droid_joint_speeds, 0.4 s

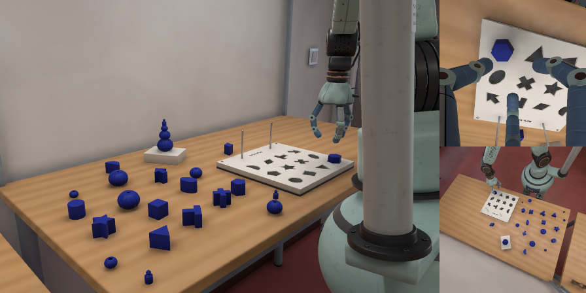R joints 51 20 122 11 33 -134, 246 -317 104, 1 0 -100, 27 96 0, 57, tips 0 -36 147, 31 18 146, -32 19 147. Torso joints 276. Base. Camera -219 616 365, 67 -69 -29, -72 -70 0

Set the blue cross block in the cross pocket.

[-0.41, -0.46, 0.34, -0.09, 0.08, 0.53, 0.60, 0.000, 0.000, 0.000, 0.000, 0.000, 0.000, 0.000, 0.000, 0.000, 0.000, 0.000, 0.000, 0.000]
